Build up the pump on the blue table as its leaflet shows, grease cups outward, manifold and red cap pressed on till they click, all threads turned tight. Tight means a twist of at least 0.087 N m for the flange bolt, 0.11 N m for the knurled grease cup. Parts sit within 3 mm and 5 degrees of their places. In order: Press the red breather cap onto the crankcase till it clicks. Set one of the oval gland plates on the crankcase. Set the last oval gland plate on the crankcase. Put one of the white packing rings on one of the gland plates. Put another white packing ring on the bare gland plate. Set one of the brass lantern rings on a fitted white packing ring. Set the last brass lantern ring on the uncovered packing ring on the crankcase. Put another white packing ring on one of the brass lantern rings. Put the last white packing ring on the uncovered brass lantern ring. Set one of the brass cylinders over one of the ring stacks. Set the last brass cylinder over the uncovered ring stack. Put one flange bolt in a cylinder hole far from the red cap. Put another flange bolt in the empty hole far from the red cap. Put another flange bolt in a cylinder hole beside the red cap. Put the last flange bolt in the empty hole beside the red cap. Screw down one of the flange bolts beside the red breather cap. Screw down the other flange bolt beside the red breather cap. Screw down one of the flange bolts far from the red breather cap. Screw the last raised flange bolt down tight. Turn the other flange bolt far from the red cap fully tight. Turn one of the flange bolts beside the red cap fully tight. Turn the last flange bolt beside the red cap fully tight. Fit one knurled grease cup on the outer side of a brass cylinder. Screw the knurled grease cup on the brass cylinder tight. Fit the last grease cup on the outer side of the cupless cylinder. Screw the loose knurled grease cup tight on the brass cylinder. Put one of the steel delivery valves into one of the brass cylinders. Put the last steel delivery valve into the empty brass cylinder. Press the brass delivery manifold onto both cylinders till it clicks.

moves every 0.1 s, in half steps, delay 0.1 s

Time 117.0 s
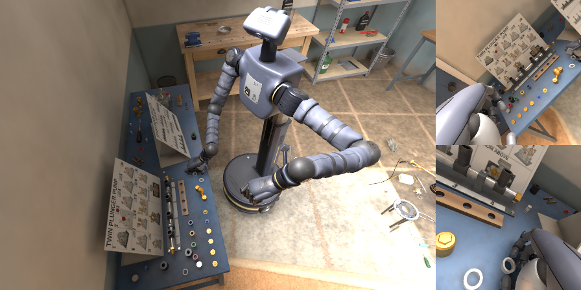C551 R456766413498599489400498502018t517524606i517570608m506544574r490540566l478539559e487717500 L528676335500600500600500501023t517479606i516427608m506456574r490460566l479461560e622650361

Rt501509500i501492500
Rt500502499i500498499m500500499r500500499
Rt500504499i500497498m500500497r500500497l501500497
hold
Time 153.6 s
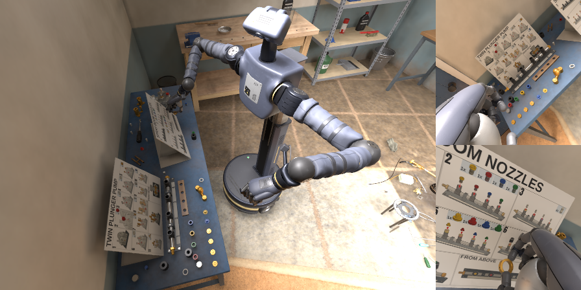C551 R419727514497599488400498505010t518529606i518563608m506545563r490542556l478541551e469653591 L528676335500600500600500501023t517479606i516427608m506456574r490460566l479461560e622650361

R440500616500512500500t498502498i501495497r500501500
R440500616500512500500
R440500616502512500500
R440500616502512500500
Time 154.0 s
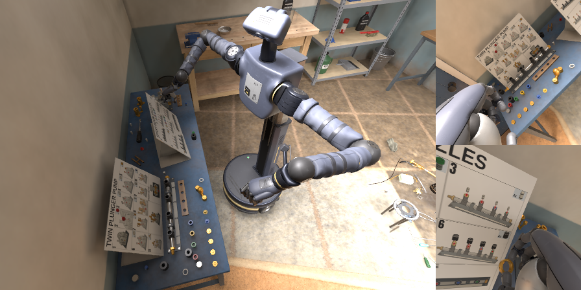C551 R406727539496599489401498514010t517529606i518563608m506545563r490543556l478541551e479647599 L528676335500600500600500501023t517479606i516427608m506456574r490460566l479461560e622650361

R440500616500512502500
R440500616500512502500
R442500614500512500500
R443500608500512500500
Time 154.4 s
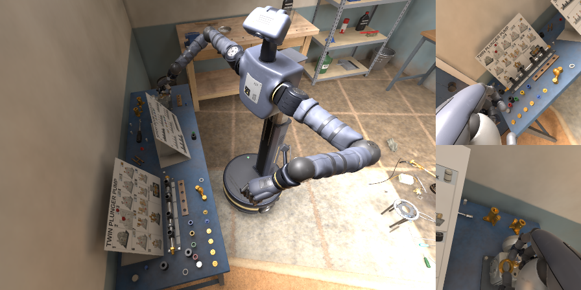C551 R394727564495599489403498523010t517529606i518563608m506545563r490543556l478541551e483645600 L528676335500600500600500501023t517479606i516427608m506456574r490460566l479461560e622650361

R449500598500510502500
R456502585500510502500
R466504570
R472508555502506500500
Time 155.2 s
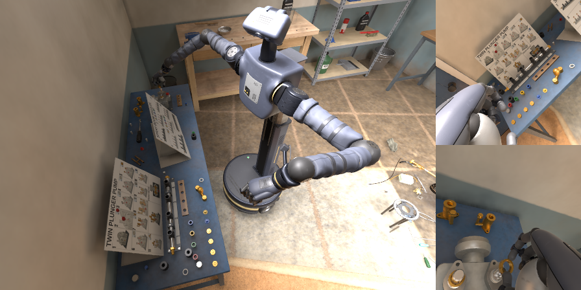C551 R382731587494599490405498530010t517529606i518563608m506545563r490543556l478541551e479647598 L527676335500600500600500501023t517479606i516427608m506456574r490460566l479461560e622650361

R500500500
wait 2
R500504500
R502508502498500502500
R504512501
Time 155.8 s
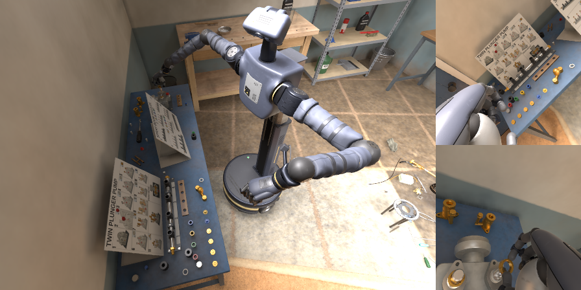C551 R382731587494599490405497530010t517529606i518563608m506545563r490543556l478541551e478648598 L527676335500600500600500501023t517479606i516427608m506456574r490460566l479461560e622650361

R503512504
R502512502
R500510500
R500510500
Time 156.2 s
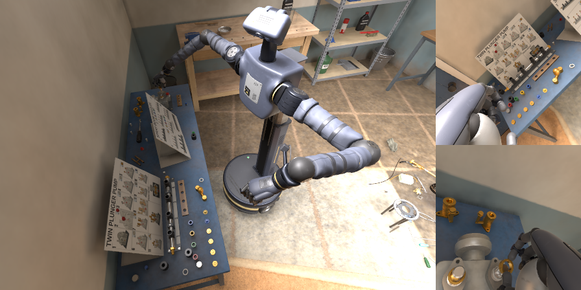C551 R382734588493599489405497531010t517529606i518563608m506545563r490543556l478541551e478648598 L528676335500600500600500501023t517479606i516427608m506456574r490460566l479461560e622650361

R500512500
R498516500
R498514500t501502499
R498510500
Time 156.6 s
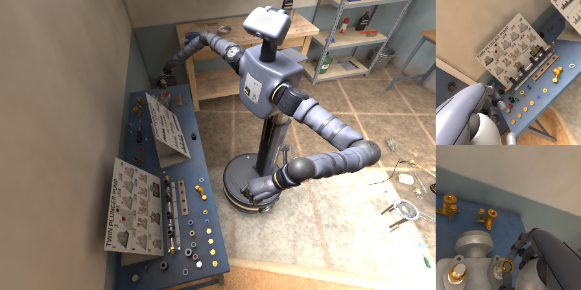C551 R382736587493599489405497530010t516529606i518563608m506545563r490543556l478541551e477649597 L527676335500600500600500501023t517479606i516427608m506456574r490460566l479461560e622650361

R500512500
R500512498
R500512498
R500510500
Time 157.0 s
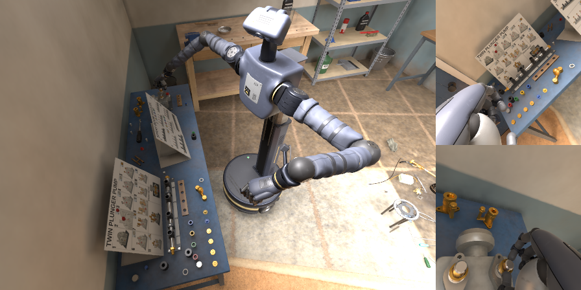C551 R382739588493599489405497531009t517529606i518563607m506545563r490543556l478541551e476650597 L527676335500600500600500501023t517479606i516427608m506456574r490460566l479461560e622650361

R500510500
R500508500
hold
hold
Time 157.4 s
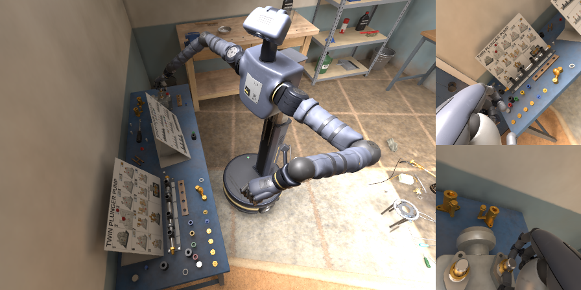C551 R382740587493599489405497531009t517530606i518563607m506545563r490543556l478541551e476650596 L528676335500600500600500501023t517479606i516427608m506456574r490460566l479461560e622650361

R498502500
hold
hold
hold
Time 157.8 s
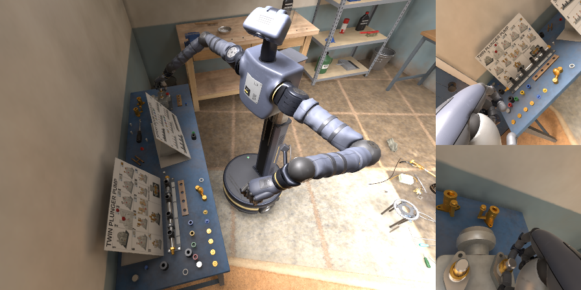C551 R382740588493599489405497530009t517530606i518563607m506545563r490543556l478541551e476651596 L528676335500600500600500501023t517479606i516427608m506456574r490460566l479461560e622650361

Ri500495498
Rt500501499i500498499
Rt500499500i500501500
Rt500498500i501502500
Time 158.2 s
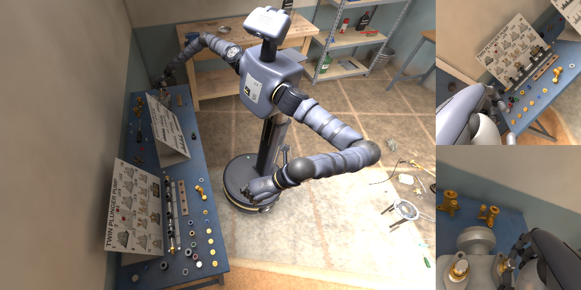C551 R382740588493599489405497530010t517530606i518564607m506545563r490543556l478541551e476651596 L528676335500600500600500501023t517479606i516427608m506456574r490460566l479461560e622650361

Rt500496501i500503500
Rt500495501i500504500
Rt499497500i499504500m500500501
Rm500499505r500498504l501498502
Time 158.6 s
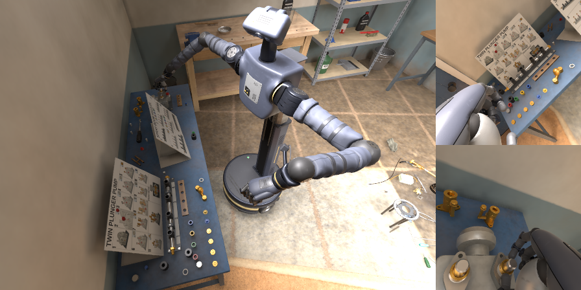C551 R382740587493599489405497530017t517525607i518568607m506545563r490543556l478541551e476651596 L527676335500600500600500501023t517479606i516427608m506456574r490460566l479461560e622650361

Rm500498507r500499504l500498505
R500490500m500498508r500498507l500499504
R500478500m500500506l500500503
R500468500m500501504r500499505l500501503
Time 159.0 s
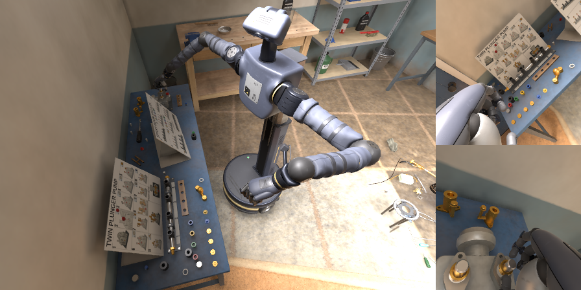C551 R382738587493599489405497531016t516525606i517569607m506543572r490540563l478540555e476650597 L527676335500600500600500501023t517479606i516427608m506456574r490460566l479461560e622650361

R502464500r500500502
R502468500r500500502l500500502
R500476500m500500501
R500488500l501500501
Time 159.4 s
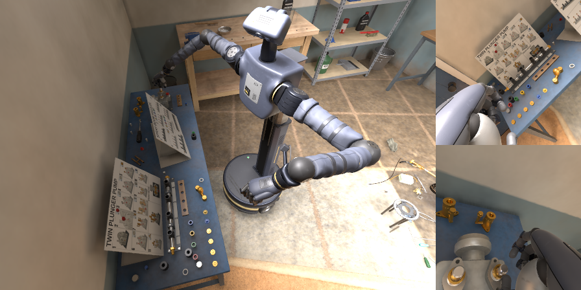C551 R382732588493599490405497531017t516525606i517569607m506544574r490540566l478540558e479647598 L528676335500600500600500501023t517479606i516427608m506456574r490460566l479461560e622650361

R500496500l501500501
hold
Rl500499501
R500498500t500499500i499501500
R500484500
R500464500
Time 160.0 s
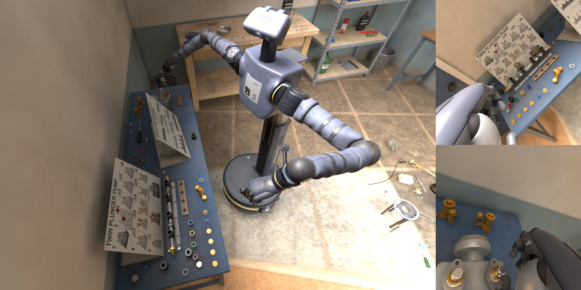C551 R382731587493599489405497531017t516524606i517570607m506544574r490540566l478539559e479647599 L527676335500600500600500501023t517479606i516427608m506456574r490460566l479461560e622650361

R505440487
R514424467500496500500
R527432435500492500500
R539458404500488498500
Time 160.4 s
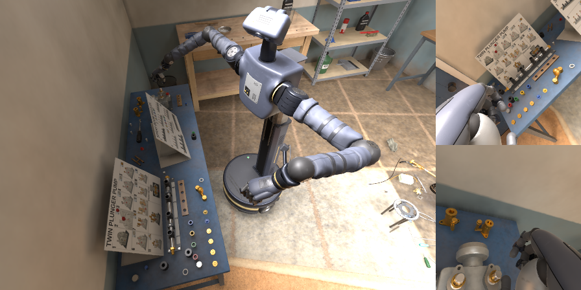C551 R384718583493599489404496529018t516524606i517570607m506544574r490540566l478539560e485642601 L527676335500600500600500501023t517479606i516427608m506456574r490460566l479461560e622650361

R546482384500486498500
R547494382500486498500
R549500382498486498500
R549500380498484500500
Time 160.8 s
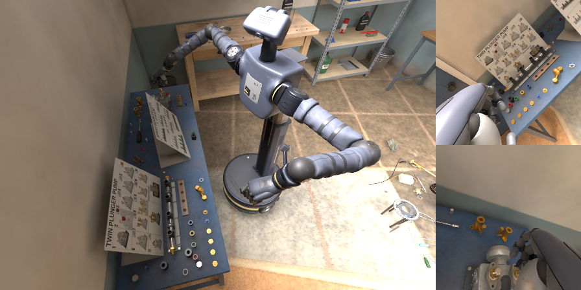C551 R394714559495599489402497520018t516524606i517570607m506544574r490540566l478539560e485642601 L527676335500600500600500501023t517479606i516427608m506456574r490460566l479461560e622650361

R549500382500484500500
R551500381500486498500
R549500382500486498500
R549500380500486500500
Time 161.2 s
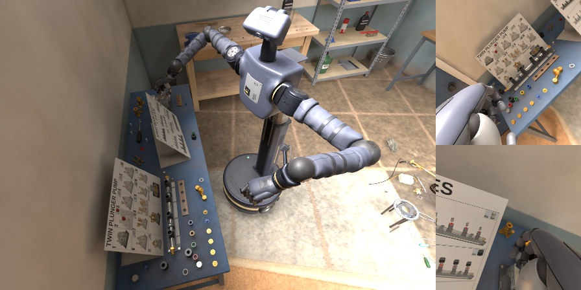C551 R404713533496599488400497509018t516524606i517570607m506544574r490540566l478539560e478646598 L528676335500600500600500501023t517479606i516427608m506456574r490460566l479461560e622650361

R549502382500486500500
R549502382500484498500e442538457
R549504382500484498500e438538447
R549504382500484500500
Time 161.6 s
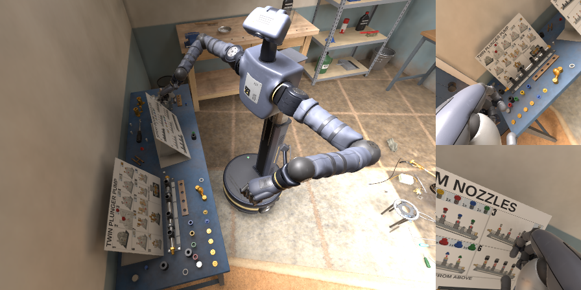C551 R415714508498599488400498498018t516524606i517570607m506544574r490540566l478539560e466655589 L528676335500600500600500501023t517479606i516427608m506456574r490460566l479461560e622650361

R553512383500486500500
R554516385500486500500
R554522385500484500500
R554526387500484498500e451546402
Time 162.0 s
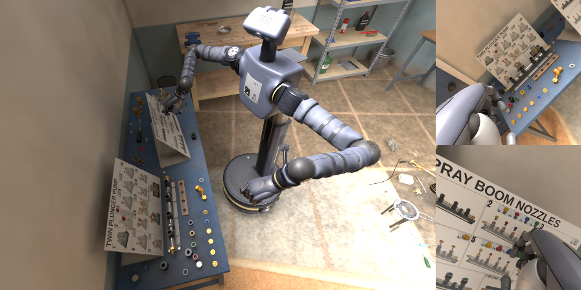C551 R426716483499599488401497487018t516524606i517570607m506544574r490540566l478539560e453666571 L527676335500600500600500501023t517479606i516427608m506456574r490460566l479461560e622650361

R557528388500484498500e461546398
R557530390500484500500e470546394
R559532390498484500500e478542392
R557532390498484500500
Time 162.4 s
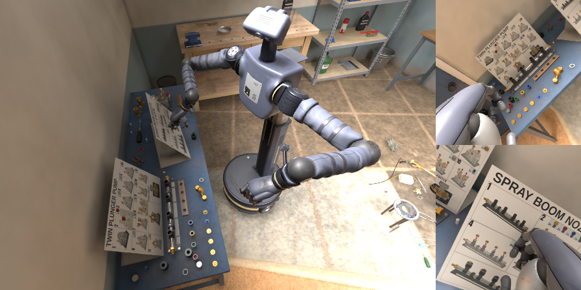C551 R438723459501599488403498476018t516524606i517570607m506544574r490540566l478539560e446676548 L527676335500600500600500501023t517479606i516427608m506456574r490460566l479461560e622650361

R557532390500484500500
R557534390500484500500
R557534390500484500500e512530391
R557534392500486500500e517522392
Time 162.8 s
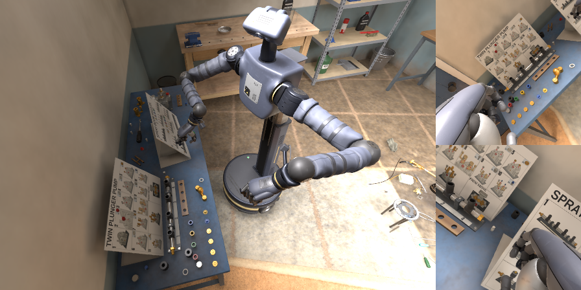C551 R450730435503599488407498464018t516524606i517570607m506544574r490540566l478539560e447684525 L527676335500600500600500501023t517479606i516427608m506456574r490460566l479461560e622650361

R554536395498486500500e524522399
R553542399498486500500e532524408
R544550417498488500500
R532558438498490500500
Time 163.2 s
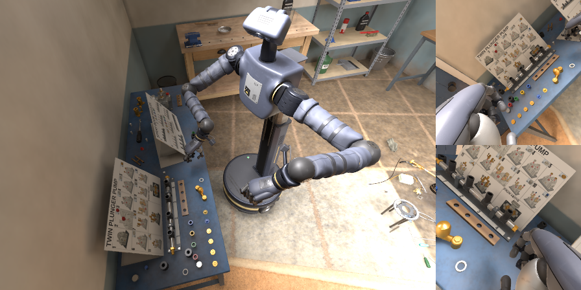C551 R462738413504599489411498455018t516524606i517570607m506544574r490540566l478539560e453688504 L528676335500600500600500501023t517479606i516427608m506456574r490460566l479461560e622650361

R517562466
R506560489
R500550500
R500536502e506510501
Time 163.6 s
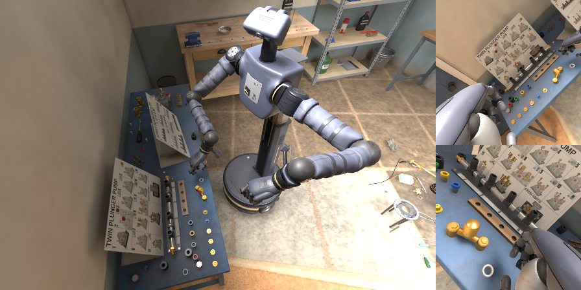C551 R465751407504599488412498452018t516524606i517570607m506544574r490540566l478539560e459694501 L528676335500600500600500501023t517479606i516427608m506456574r490460566l479461560e622650361

R498518502
R498506502500500500500
hold
hold
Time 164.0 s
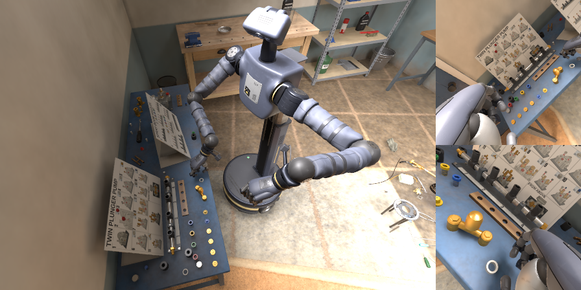C551 R465755407504599488412498452018t516524606i517570607m506544574r490540566l478539560e459694501 L528676335500600500600500501023t517479606i516427608m506456574r490460566l479461560e622650361

R504514489
R506528478
R508538478
R503540487
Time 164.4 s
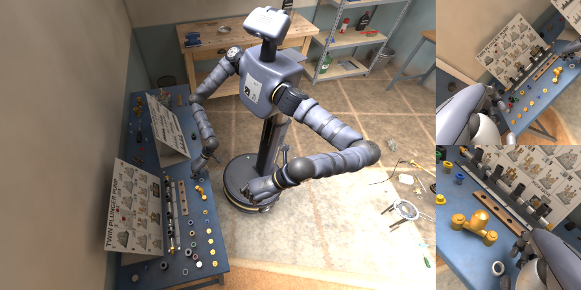C551 R466760403504599488412498452018t516524606i517570607m506544574r490540566l478539560e462696497 L528676335500600500600500501023t517479606i516427608m506456574r490460566l479461560e622650361

R501534496
R500526500
R500514500
R500504500
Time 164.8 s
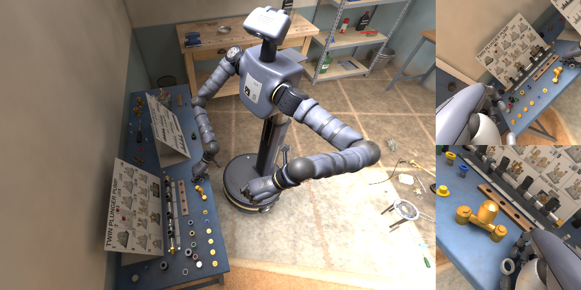C551 R466765403504599488412498452018t516524606i517570607m506544574r490540566l478539560e464699497 L527676335500600500600500501023t517479606i516427608m506456574r490460566l479461560e622650361

hold
hold
Rt501504500i501496500
Rt501509500i501492500
Rt500502499i500498499m500500499r500500499l501500499
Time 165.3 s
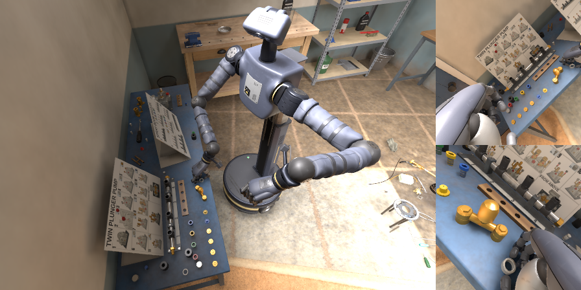C551 R466765403504599488412498452015t517526606i517568607m506544574r490540566l478539560e464699497 L528676335500600500600500501023t517479606i516427608m506456574r490460566l479461560e622650361

Rt501500500i500498500m499500500r501500500l501500500
Rt500497500i500499500r501500500
Rt500501499i501496499m500500498r500500498l500500499
Rt500503499i501495499m501500497r499500497l500500497
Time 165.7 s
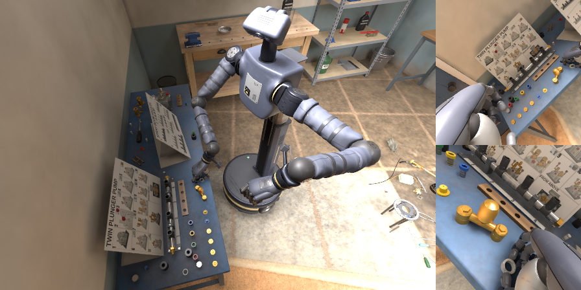C551 R466765403504599488412498452012t518527606i518565608m506544574r491540566l479539559e464699497 L528676335500600500600500501023t517479606i516427608m506456574r490460566l479461560e622650361

Rt500504500i500496500m500500501r499500501l500500501
Rt500501500i499500500m500500502r500500502l500500501
Rt500503499i500498499m500500499r500501500l500501500
Ri501497498m500500497r500500497l501500497
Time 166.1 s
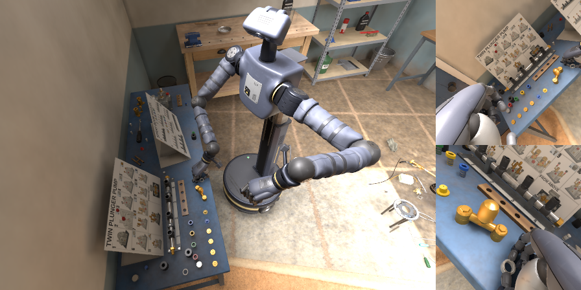C551 R466765403504599488412498452010t517528606i518564608m506543574r490540566l479539559e464699497 L528676335500600500600500501023t517479606i516427608m506456574r490460566l479461560e622650361

Rt501504499i501495498m500500497r500500497l501500497
Ri501494498m500500497r500500497l501501498
Rt500504499m500500497r500500497l501500498
Rm500500497l500500498
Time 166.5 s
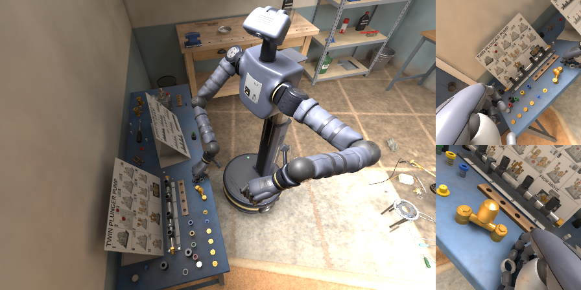C551 R466765403504599488412498452009t518529606i518563608m506544569r490540562l479540556e464699497 L528676335500600500600500501023t517479606i516427608m506456574r490460566l479461560e622650361

R500498500m500500497r500500497l500500498
R500482500e491488498
R500466500m500500497r500501497l500501498
R500462500
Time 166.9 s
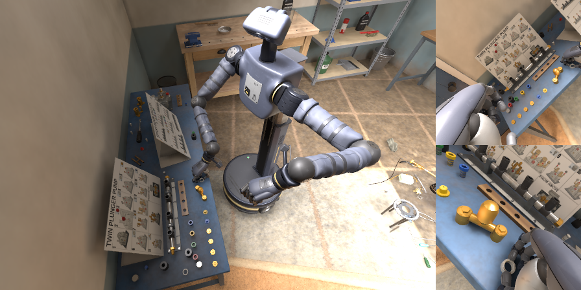C551 R466763403504599488412498452009t518529607i518563608m506544566r490540559l479540554e463697497 L527676335500600500600500501023t517479606i516427608m506456574r490460566l479461560e622650361

R500472502
R500484500t500504498m500501498r499501499l500501499
R500494500
hold
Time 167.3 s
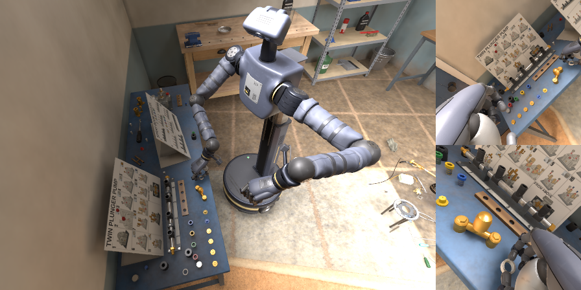C551 R466758403504599488412498452009t518529607i518563608m506544563r490541557l478541552e462696497 L528676335500600500600500501023t517479606i516427608m506456574r490460566l479461560e622650361

Ri501495498r500501499l500501499
R500496500
R500478500
R498456502
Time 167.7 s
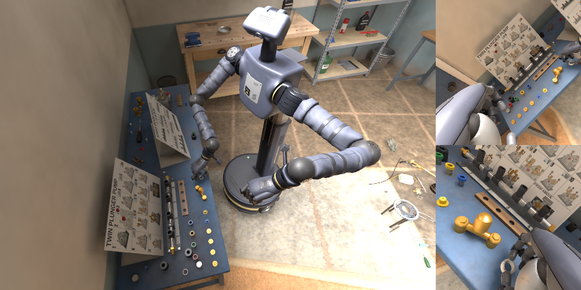C551 R466756403504599488412498452010t518529607i518563608m506545563r490542556l478542551e461695497 L528676335500600500600500501023t517479606i516427608m506456574r490460566l479461560e622650361

R493430514e471468510
R486412530
R467414560
R455432587
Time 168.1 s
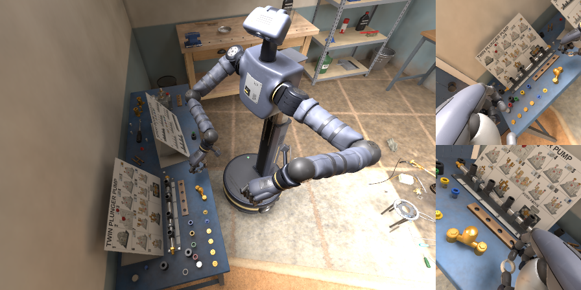C551 R463739409504599488412498452010t518529607i518563608m506545563r490542556l478542551e454689503 L528676335500600500600500501023t517479606i516427608m506456574r490460566l479461560e622650361

R444448605e452464606
R443458612e460462614
R442464614e472462620
R444466614e485462624
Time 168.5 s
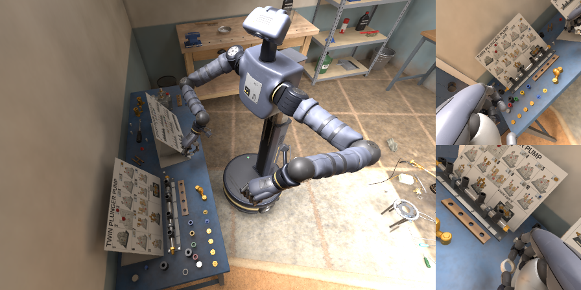C551 R451730432504599488412497452010t518529607i518563608m506545563r490542556l478542551e446681527 L527676335500600500600500501023t517479606i516427608m506456574r490460566l479461560e622650361

R441466612e495456626
R441466612e505452625
R441464612502502498500e517452623
R443466612e527446621
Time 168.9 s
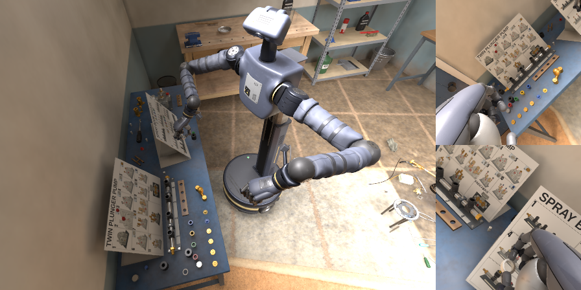C551 R439722456504599488412498452010t518529607i518563608m506545563r490542556l478542551e447672554 L527676335500600500600500501023t517479606i516427608m506456574r490460566l479461560e622650361

R443468612e538444617
R444472614500500500500e550446612
R444476614e558448602
R444480616500502500500e564450593
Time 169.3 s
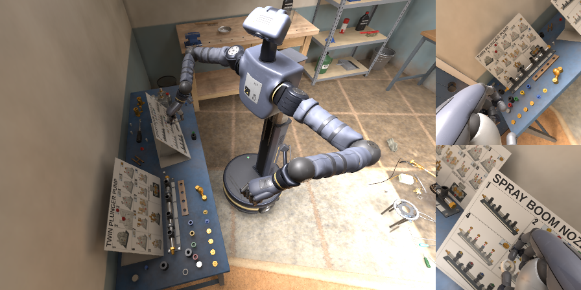C551 R427716480505599488412498453010t518529607i518563608m506545563r490542556l478542551e457660578 L528676335500600500600500501023t517479606i516427608m506456574r490460566l479461560e622650361

R444486616
R445492618
R445494618
R445496618
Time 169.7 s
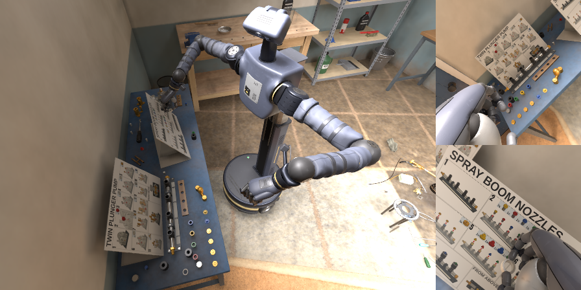C551 R415714505505599488412498453010t518529607i518563608m506545563r490542556l478542551e471651593 L528676335500600500600500501023t517479606i516427608m506456574r490460566l479461560e622650361

R445498618
R445500618500502500500
R445502618
R445500618
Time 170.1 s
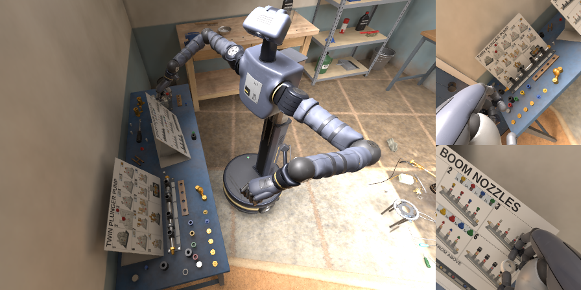C551 R404714530505599488411498454010t518529607i518563608m506545563r490542556l478542551e480645599 L528676335500600500600500501023t517479606i516427608m506456574r490460566l479461560e622650361

R445500618
R447502617
R448510613
R450518606500502500500
